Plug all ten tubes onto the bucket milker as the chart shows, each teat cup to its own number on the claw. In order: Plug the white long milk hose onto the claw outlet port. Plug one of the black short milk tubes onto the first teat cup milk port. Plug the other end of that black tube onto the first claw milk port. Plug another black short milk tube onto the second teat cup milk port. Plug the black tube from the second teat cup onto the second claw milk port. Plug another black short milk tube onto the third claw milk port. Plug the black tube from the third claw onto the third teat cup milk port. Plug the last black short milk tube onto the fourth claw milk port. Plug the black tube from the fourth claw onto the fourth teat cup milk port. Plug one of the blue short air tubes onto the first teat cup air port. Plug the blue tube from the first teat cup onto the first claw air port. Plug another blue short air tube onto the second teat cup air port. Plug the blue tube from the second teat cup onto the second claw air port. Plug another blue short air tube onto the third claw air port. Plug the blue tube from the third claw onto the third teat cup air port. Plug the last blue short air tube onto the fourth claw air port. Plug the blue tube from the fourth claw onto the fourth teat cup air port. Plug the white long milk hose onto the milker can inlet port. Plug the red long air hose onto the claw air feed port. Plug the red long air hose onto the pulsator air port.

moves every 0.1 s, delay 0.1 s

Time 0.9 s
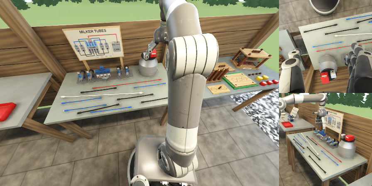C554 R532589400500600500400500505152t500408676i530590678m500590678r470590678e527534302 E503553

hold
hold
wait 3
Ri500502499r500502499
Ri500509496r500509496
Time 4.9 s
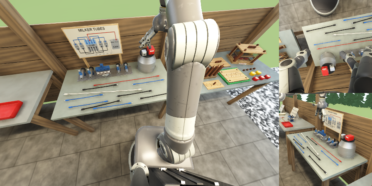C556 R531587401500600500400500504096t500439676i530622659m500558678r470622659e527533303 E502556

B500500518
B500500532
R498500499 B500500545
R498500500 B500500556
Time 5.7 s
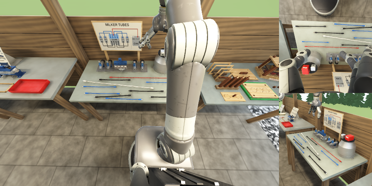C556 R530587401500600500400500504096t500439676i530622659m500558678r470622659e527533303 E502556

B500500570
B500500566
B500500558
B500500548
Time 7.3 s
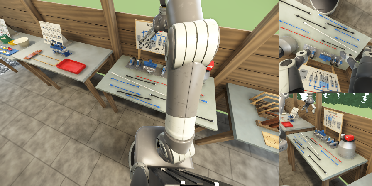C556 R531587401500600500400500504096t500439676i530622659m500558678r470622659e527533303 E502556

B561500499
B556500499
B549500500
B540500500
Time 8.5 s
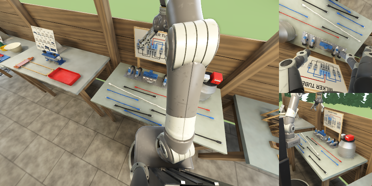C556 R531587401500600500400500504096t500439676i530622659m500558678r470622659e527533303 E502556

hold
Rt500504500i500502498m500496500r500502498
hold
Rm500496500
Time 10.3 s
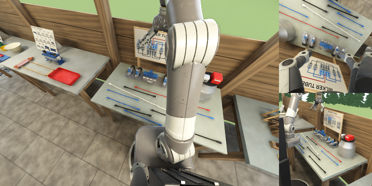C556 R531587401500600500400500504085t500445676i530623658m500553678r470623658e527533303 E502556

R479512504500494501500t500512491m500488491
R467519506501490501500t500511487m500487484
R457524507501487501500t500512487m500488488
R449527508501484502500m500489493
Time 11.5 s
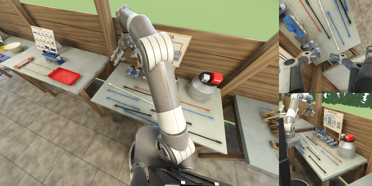C556 R471621412494600503418497444023t500474657i530622659m500520658r470622659e509546316 E502556

R445532511503483502500t500500501i500502498m500503502r500502498
R445532511503483502500
R446535510504483503500
R452541509504486504500
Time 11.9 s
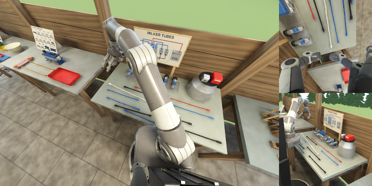C556 R446635416491600504435497424024t500475658i530624657m500522660r470624657e499559325 E502556

R459546508503489504500
R468550507503493505500
R477552506503496506500
R484549504502498506500
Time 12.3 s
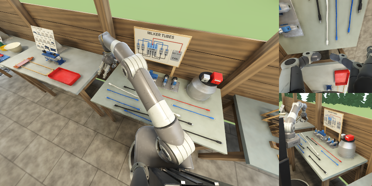C556 R430656419485599506447497415025t500475658i530624657m500523660r470624657e492574331 E502556

R488546503502499506500e496514507
R489546503502499506500
R489546503502499506500
R489546503501499505500
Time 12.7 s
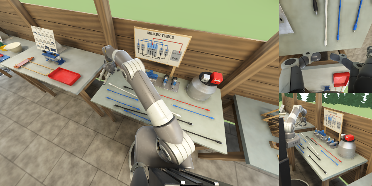C556 R423677421477597507449494414025t500475658i530624657m500523660r470624657e490582335 E502556

R489545503501499505500
R489545503502500505500
R490541504502500505500
R492533503501500504500
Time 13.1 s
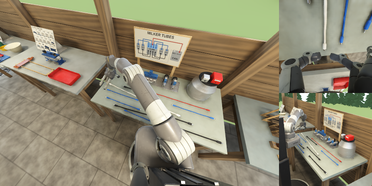C556 R419694422472596508450492414025t500475658i530624657m500523660r470624657e489593339 E502556

R496522503501500503500
R498510502
hold
hold
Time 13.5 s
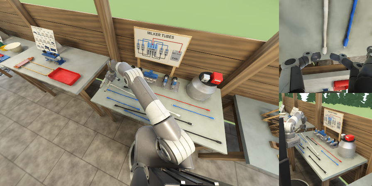C556 R416705423468594509451491413025t500475658i530624657m500523660r470624657e489601341 E502556

hold
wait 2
R501499500
hold
hold
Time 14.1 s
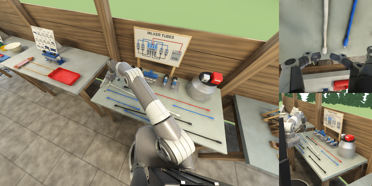C556 R416705423468594509451491413025t500475658i530624657m500523660r470624657e489601341 E502556

hold
R501507499500499500500
R501513498499499499500
R501519498499499498500
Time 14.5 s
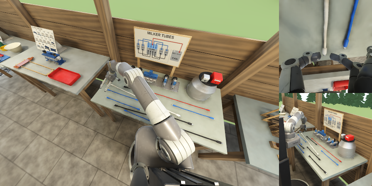C556 R416707422468594508451491413025t500475658i530624657m500523660r470624657e489601342 E502556

R500521498
R500519499500499499500
R500513500
R500507500
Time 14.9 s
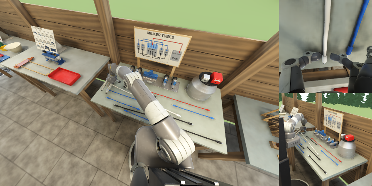C556 R416715422470595507453491412025t500475658i530624657m500523660r470624657e488609342 E502556

hold
hold
Rt500504501m500496500
Rt500505501m500495500
Rm500495500
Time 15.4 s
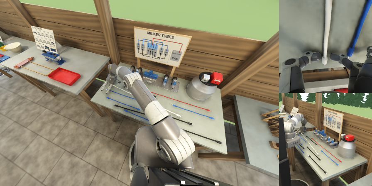C556 R416716422470595507453492412024t500475657i530624657m500523660r470624657e488610342 E502556

Rt500503500m500495500
Rt500503500m500495500
Rm500495500
Rt500503500m500495500
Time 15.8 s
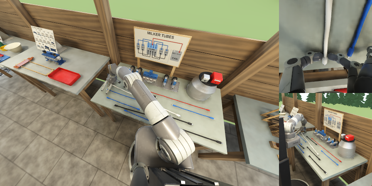C556 R416716422470595507453492412012t500480657i530624657m500516660r470624657e488610342 E502556

Rt500503500m500495500
Rt500504500m500495500
Rm500494499
Rt500504498i500499501m500493496r500499501
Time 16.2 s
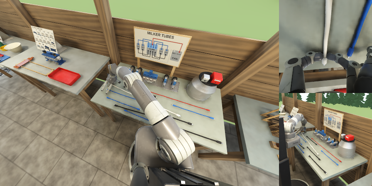C556 R416716422470595507453492412007t500482658i530624657m500512661r470624657e488610342 E502556

R500502499t500511494i500497503m500482489r500497503
Rt500517489i500494505m500473480r500494505
Rt500518489i500492506m500471479r500492506
R500499499t500518489i500492506r500492506
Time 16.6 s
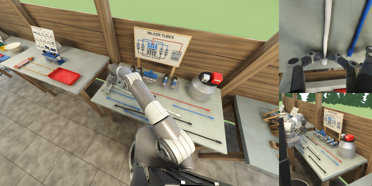C556 R416716422470595507453492412003t500484657i530621659m500510660r470621659e488610342 E502556

R500493500i500492506m500473481r500492506
R500485500t500517490i500492505m500475482r500492505
R501477500t500513493i500492505m500479487r500492505
R501475500t500510495i500492505m500484491r500492505
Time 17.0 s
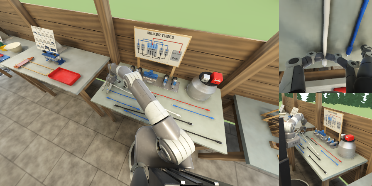C556 R416713422470595507452491412001t500484657i530611667m500509659r470611667e488607342 E502556

R500484500i500492505r500492505
R500495500t500509495i500492504m500485491r500492504
Ri500492504r500492504
R500499500i500494503r500493503
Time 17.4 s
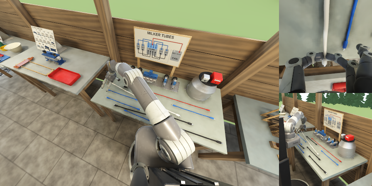C556 R416706422470595507452492412003t500484658i530601673m500510661r470601673e489602341 E502556

Ri500495503r500495503
hold
R505500498
R514500495500500498500
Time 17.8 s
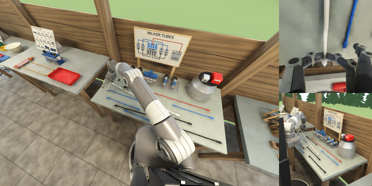C556 R416706422470595507452491412003t500484658i530595676m500510661r470595676e489602341 E502556

R526499491499499496500
R536499486499498495500e511468496
R542499484499498495500t500511494m500483490e511466495
R544499482499498494500
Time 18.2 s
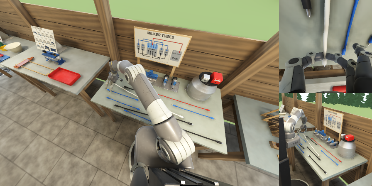C556 R427706418474596506453493412003t500484658i530594676m500510661r470594677e492592340 E502556

R544500482499497493500t500512493m500481488r500501500
R544500482498497493500t500514492m500478486
R544500483498498493500t500516490m500476483
R544500483498498493500t500518489m500473481
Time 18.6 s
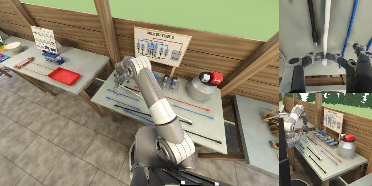C556 R444706411481598505456496410003t500484658i530594676m500510661r470595676e498579338 E502556

R544500482498498493500t500519488m500471478
R544499483498497494500t500517489m500473481r500499500
R545496482498498494500t500519488m500471479e509481492
R548492481498500493500t500518489m500473480r500499500
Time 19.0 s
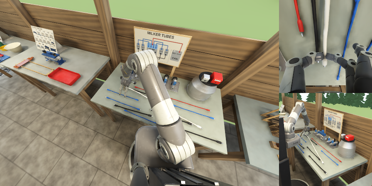C556 R466706402491600502459498409001t500485658i530594676m500509660r470595677e504570336 E502556

R541477482498504494500t500515491i500499500m500477484r500499500
R532457486498510496500t500516490m500474482
R523443489499518497500t500518488m500472479
R516437490499524498500t500519487i500501500m500471478r500501500
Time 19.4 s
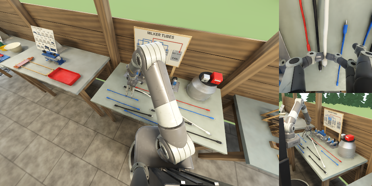C556 R484696394498600501453500411001t500485658i530593677m500509661r470593677e509557328 E502556

R515440490499529499500e504469465
R518448490499535500500t500519488e503474467
R519461489499539500500
R519474488499540500500
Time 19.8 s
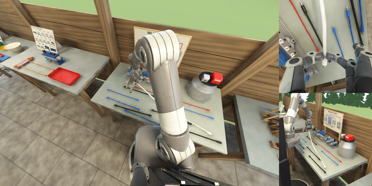C556 R492670390499600501420500439001t500485658i530594677m500509660r470594677e512542312 E502556

R520486489498540501500
R521496491499539501500
R524509497499538501500
R525524506499536501500
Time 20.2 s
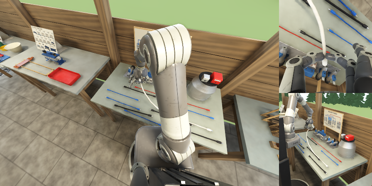C556 R500663385498600501401498489001t500485658i530594677m500509660r470594677e514536305 E502556

R525539518499528502500e493520529
R521548527499515502500e494529540
R517553532501505502500e499535545
R514555533503501501500
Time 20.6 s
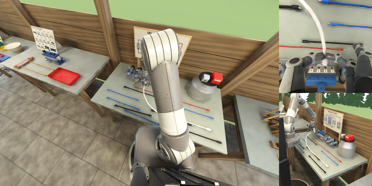C556 R511679391496600501407496537001t500485658i530594677m500509660r470594677e512545316 E502556

R512553530507501499500
R509549526512501497500
R506540520515501496500
R504529513514501495500
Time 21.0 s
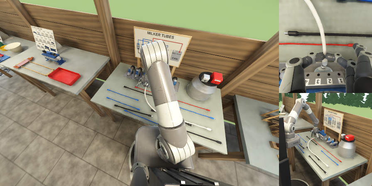C556 R517702404498600510408494539001t500485658i530594677m500509660r470594677e512560332 E502556

R502517508510501496500
hold
R500503501502499499500
hold
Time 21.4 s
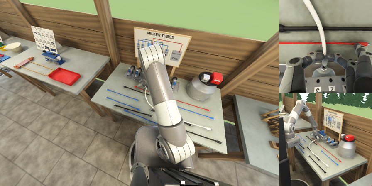C556 R518710409502597523409493540001t500485658i530597675m500509660r470594677e510564334 E502556

hold
hold
hold
hold
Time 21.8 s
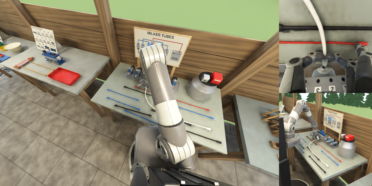C556 R518710409502597524408492539001t500485658i530597675m500509661r470594677e511563334 E502556

hold
R501503503498501499500
R503504506496503500500
R503504507
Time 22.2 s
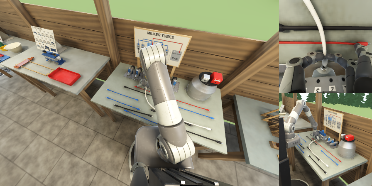C556 R519710410501597523409492540001t500485658i530598675m500509661r470594677e512564335 E502556

R502503506t500517489m500473481
R501502506t500519487m500471478
R501502506t500519488
R500502505
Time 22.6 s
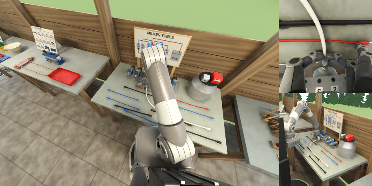C556 R520711412501598521410492542001t500485658i530598675m500510661r470594677e513566337 E502556

R501501505
R502498507
R503498509
R504497511
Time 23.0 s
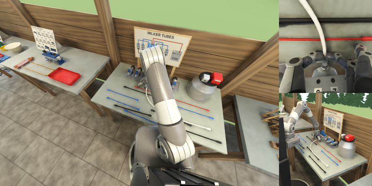C556 R521712413502598521410493542001t500485658i530595676m500509661r470594677e512567337 E502556

R504496511
R506495514
R507495516
hold
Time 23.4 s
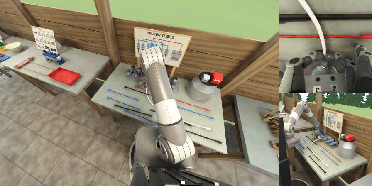C556 R522711416502598520410493542001t500485658i530595676m500510661r470594677e512568338 E502556

hold
R502497506
R500499500e495497496
R499499497
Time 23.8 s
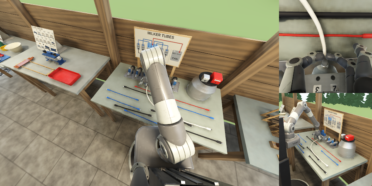C556 R522711416502598520409493542001t500485658i530595676m500510661r470595676e512568338 E502556

R499499496
R499499497500500500500m500470478
hold
hold
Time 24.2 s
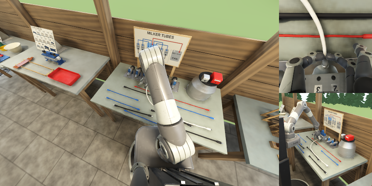C556 R521711414503598521409493542001t500486658i530595676m500510661r470595677e511567337 E502556

Rt500516489i500503498m500473481r500503498
R499500498t500506494i500514492m500488490r500515492
Rt500495498i500517490m500505497r500524485
Rt500491499i500522486m500512499r500521486
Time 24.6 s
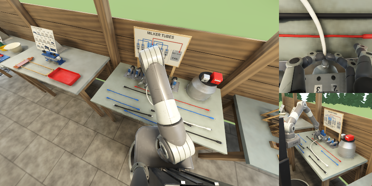C556 R522711415503598521409493542002t500485658i530599674m500510661r470599674e511568337 E502556

Rt500492500i500518487m500511499r500515489
Rt500494501i500513491m500508501
Rt500498501m500502501r500505496
hold
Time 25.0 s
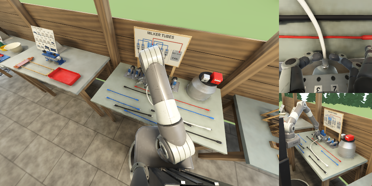C556 R521711414503598521409493542022t500477657i530622659m500522660r470622659e511567337 E502556

R499495498
R498486493
R496474486499502501500
R494464479498505501500
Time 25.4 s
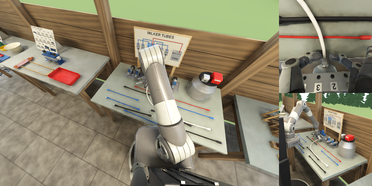C556 R521708413502598521409493542022t500476658i530624657m500522660r470624657e510565335 E502556

R498459469497509502500t500499500m500501500
R508459460495513502500
R522468454495515503500
R536482453497515503500e514473474
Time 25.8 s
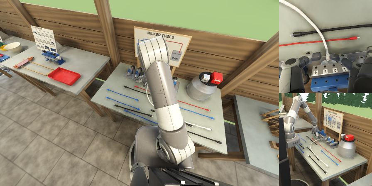C556 R520694402502598519414492551023t500476658i530624657m500522660r470624657e510550322 E502556

R545493454497516502500
R548498455497516502500
R549500456498515502500
R550500456499515502500
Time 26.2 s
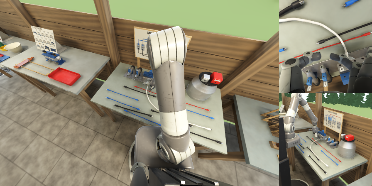C556 R538686380502599514431491572024t500475658i530624657m500523660r470624657e518540312 E502556

R549500456498515501500
R549501456498515501500
R549501456498515502500
R549500456499515502500
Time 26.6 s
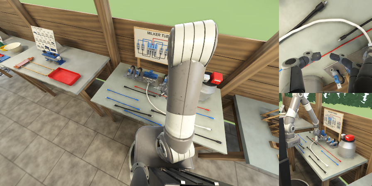C556 R560686360502599513449490586024t500475658i530624657m500523660r470624657e531534306 E502556

R549500457499515501500e522495490
R548500457498515501500e520498493
R548500457498515501500e523498494
R550501456499515501500e525500495
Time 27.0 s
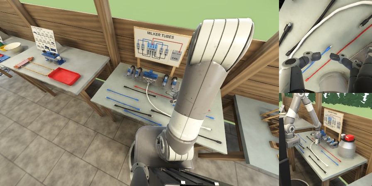C556 R581686341501599511471490595024t500475658i530624657m500523660r470624657e543532301 E502556

R549501456499515501500e525502496
R548501456498515501500
R548500457498515501500
R549500457499515501500
